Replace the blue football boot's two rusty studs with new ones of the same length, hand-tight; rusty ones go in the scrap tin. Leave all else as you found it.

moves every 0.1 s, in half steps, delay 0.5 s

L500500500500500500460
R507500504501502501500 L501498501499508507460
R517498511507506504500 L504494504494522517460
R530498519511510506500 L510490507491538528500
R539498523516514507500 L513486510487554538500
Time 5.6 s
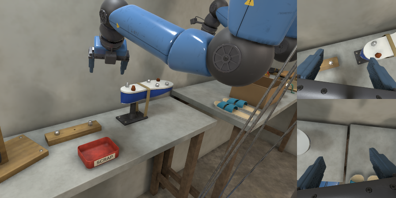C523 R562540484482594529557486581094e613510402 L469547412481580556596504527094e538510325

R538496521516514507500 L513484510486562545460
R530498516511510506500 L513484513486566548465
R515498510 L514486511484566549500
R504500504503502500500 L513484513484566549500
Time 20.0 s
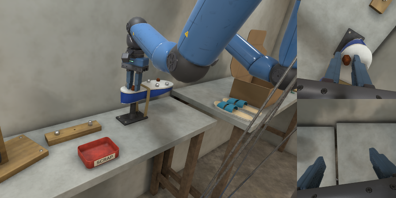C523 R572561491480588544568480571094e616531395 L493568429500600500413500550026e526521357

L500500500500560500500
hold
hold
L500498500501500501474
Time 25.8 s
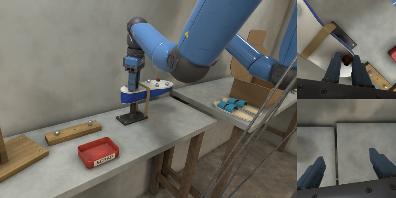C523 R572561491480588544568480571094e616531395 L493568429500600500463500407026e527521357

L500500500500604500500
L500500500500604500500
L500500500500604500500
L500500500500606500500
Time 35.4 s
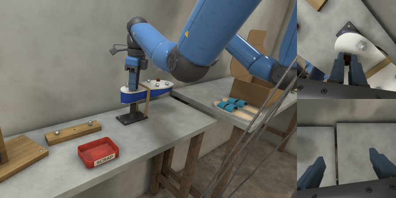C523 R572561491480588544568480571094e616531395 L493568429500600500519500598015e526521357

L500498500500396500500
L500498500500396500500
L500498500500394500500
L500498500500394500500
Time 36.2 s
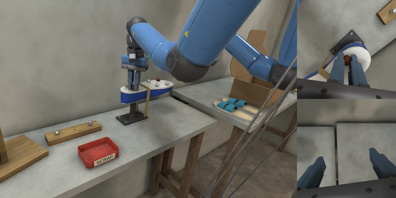C523 R572561491480588544568480571094e616531395 L493568429500600500401500516015e526521357

L501498501500394500500
L500498500500394500500
L500498500500396500500
L500498500500396500500
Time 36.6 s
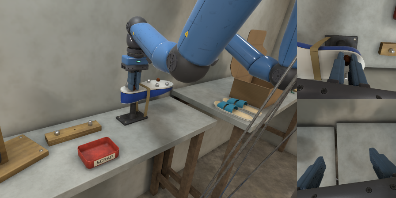C523 R572561491480588544568480571094e616531395 L493568429500600500420500439015e526521357

L500498500500394500500
L500498500500394500500
L501498501500396500500
L501498501500396500500
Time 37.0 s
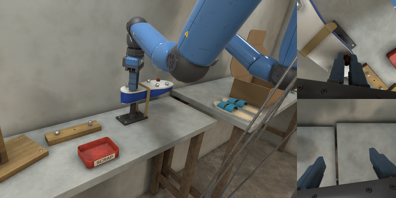C523 R572561491480588544568480571094e616531395 L493568429500600500489500401015e526521357

L501498501500394500500
L500498500500396500500
L500498500500404500511
L500498500500440500500
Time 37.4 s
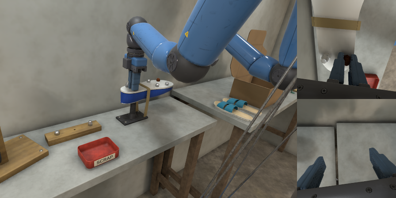C523 R572561491480588544568480571094e616531395 L493568429500600500564500423015e526521357

L500498500500478500500
hold
L501500499500508500500
L501500499500548500500
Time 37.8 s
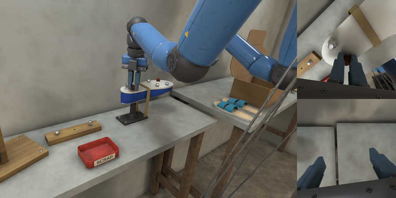C523 R572561491480588544568480571094e616531395 L493568429500600500600500492015e526521357

L500500500500588500500
L500500500500606500500
L500500500500610500500
L500500500500610500500
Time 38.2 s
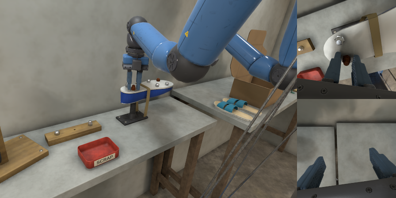C523 R572561491480588544568480571094e616531395 L493568429500600500598500520026e526521357

L500500500500608500500
L500500500500608500500
L501500499500610500500
L501500499500610500500
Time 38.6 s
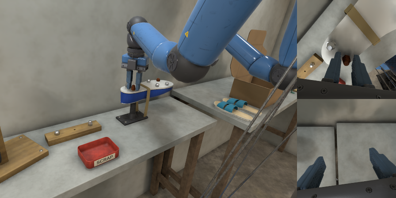C523 R572561491480588544568480571094e616531395 L493568429500600500593500464026e526521357

L500500500500608500500
L500498500500608500500
L500498500500610500500
L500500500500610500500
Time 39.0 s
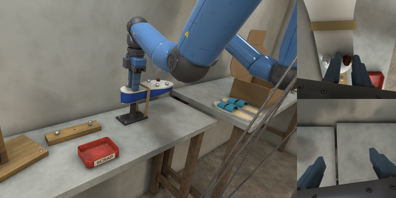C523 R572561491480588544568480571094e616531395 L493568429500600500536500407026e526521357

L500500500500608500500
L500500500500608500500
L500500500500610500500
L500498500500608500500
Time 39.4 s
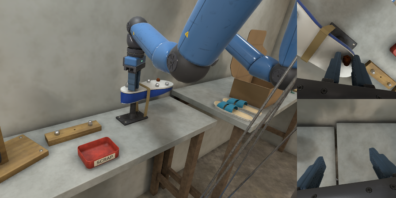C523 R572561491480588544568480571094e616531395 L493568429500600501465501406026e526521357

L501498499500608500500
L501500499500610500500
L500500500500602500500
L500498500500562500500
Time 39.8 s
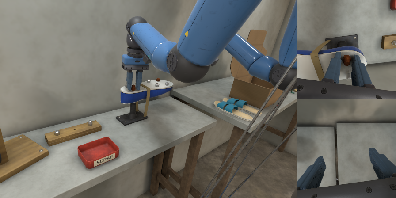C523 R572561491480588544568480571094e616531395 L493568429501600500403501474026e526521357

L500498500500522500500
L500500500
L500500500500500500474
hold
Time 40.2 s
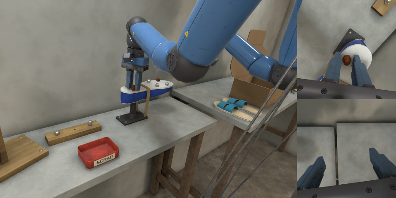C523 R572561491480588544568480571094e616531395 L493568429501600500416501554026e526521357

hold
hold
hold
hold
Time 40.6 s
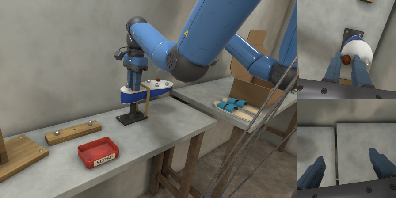C523 R572561491480588544568480571094e616531395 L493568429501600500435501576026e526520357

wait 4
L500500500500492500500
L500500500500454500500
L500498500500414500500
L500498500500396500500
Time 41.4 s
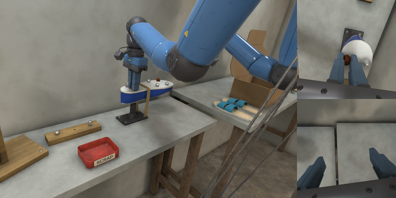C523 R572561491480588544568480571094e616531395 L493568429501600500435501576015e526520357

L501498499500392500500
L501498499500392500500
L501498499500394500500
L501498499500392500500
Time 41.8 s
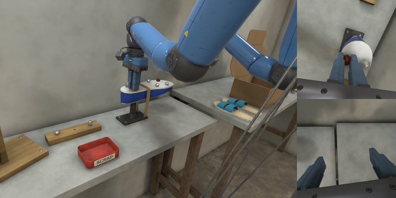C523 R572561491480588544568480571094e616531395 L493568429501600500424501565015e526520357

L501496499500392500500
L501496499500394500500
L501496499500392500500
L503496500500392500500
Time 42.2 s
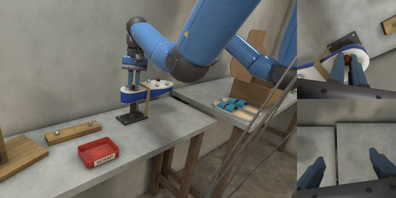C523 R572561491480588544568480571094e616531395 L493568429501600500401501489015e526521357

L503496500500392500500
L503496500500394500500
L503494500500394500500
L503494500500392500500
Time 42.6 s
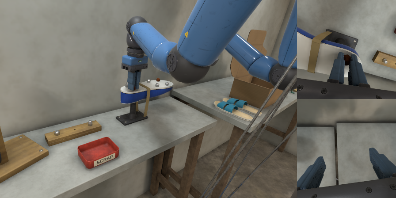C523 R572561491480588544568480571094e616531395 L492568429500600501440501420015e527521357

L503494500500392500500
L501494501500394500500
L501494501500400500500
L501494501500438500500
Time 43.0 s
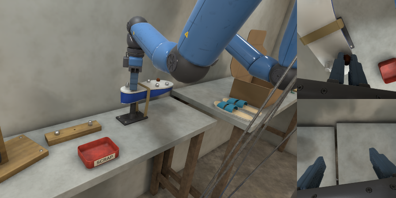C523 R572561491480588544568480571094e616531395 L492568429499600500518500402015e527521357

L501494501500478500500
hold
hold
L499480499
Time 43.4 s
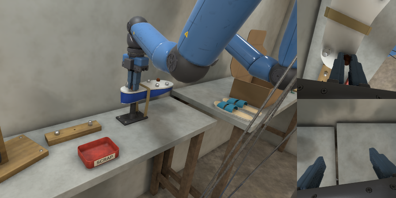C523 R572561491480588544568480571094e616531395 L492568428499600500579500438015e527521357

L497462494501500501500
L489462474507492507500
L479474453510484513500
L473496439513480516500
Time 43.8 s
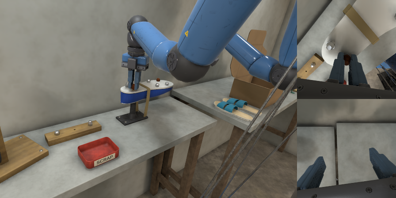C523 R572561491480588544568480571094e616531395 L493567429500600500596500472015e526520357

L471520433517478517500
L471530433518476518500
L471530433517476517500
L471530436518478516500
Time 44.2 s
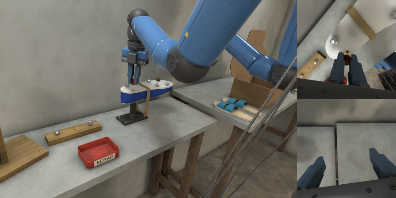C523 R572561491480588544568480571094e616531395 L492561427497600502597503475015e527522355

L471532436518478516500
L471530433521478516500
L471530433523478514500
L471528433523478514500
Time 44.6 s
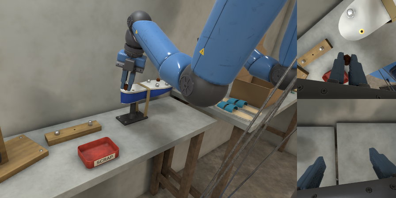C523 R572561491480588544568480571094e616531395 L485563412483598512598518493015e533528338

L471528433523480514500
L471530433524480513500
L472528435524480513500
L473532439523482511500
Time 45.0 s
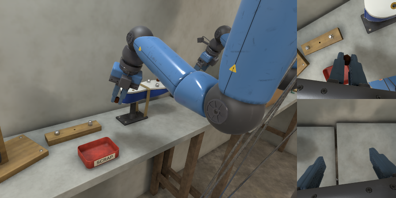C523 R572561491480588544568480571094e616531395 L479570398469592522595529513015e543531321

L476536445521484510500
L485536465513490507500
L493532484506496503500
L497520494
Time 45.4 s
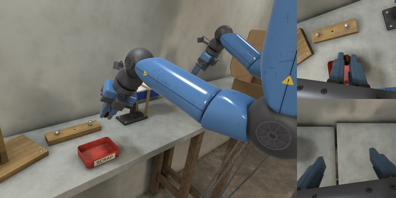C523 R572561491480588544568480571094e616531395 L472577383456584532588534533015e555530308

hold
hold
hold
hold
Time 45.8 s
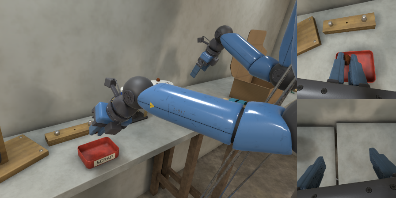C523 R572561491480588544568480571094e616531395 L468584371446575539581534548015e565528304

L499518501
L499538501
L497548500
L497548500
L499538499
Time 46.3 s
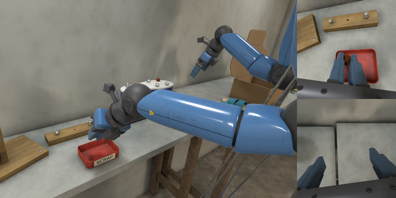C523 R572561491480588544568480571094e616531395 L467587370446575539581533549015e565528305

L501528499501500501512
hold
L500502500
L500500500
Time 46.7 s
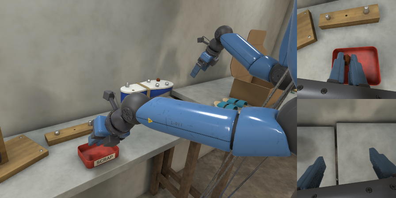C523 R572561491480588544568480571094e616531395 L467593371446575539581533549015e564529306

hold
hold
hold
L500478500
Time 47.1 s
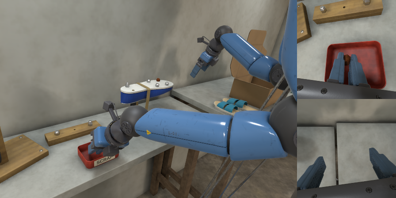C523 R572561491480588544568480571094e616531395 L467601370445574539581534549016e562529307

L500458503497502500500
L496452513487508499500
L493458521480516497506
L491472528477522497500
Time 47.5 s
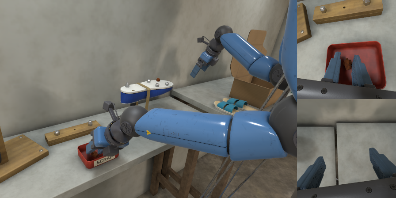C523 R572561491480588544568480571094e616531395 L467601371445574539581534549027e562529307

L490488530476524498500
L490496530477526497500
L491500528477526494500
L491502528477526494500
